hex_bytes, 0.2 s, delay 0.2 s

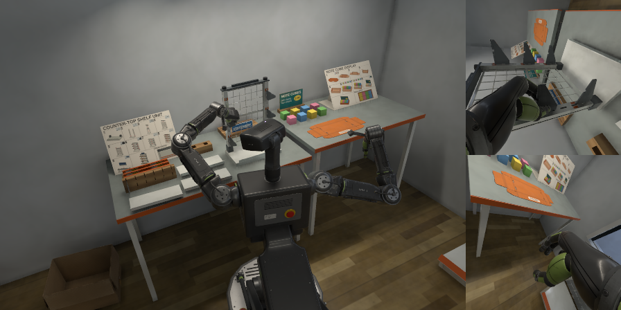R 637 931 1417, 3 100 7, 36 -8 93, 42, tips 15 18 124, 24 75 125, 6 75 125, -10 40 66, -21 39 59. L -74 813 1639, -23 74 63, -94 -2 -33, 0, tips 15 -40 125, 23 -54 125, 6 -53 126, -10 -43 56, -22 -42 51. Base. Camera 1798, -4 53 85, 100 7 0

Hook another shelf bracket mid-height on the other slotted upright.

7FE7FC7FF8008008008FD8008008008008008008008008008008008008008008007EF805811800800800FFF800800800800800800800800800800800800800800800800800800
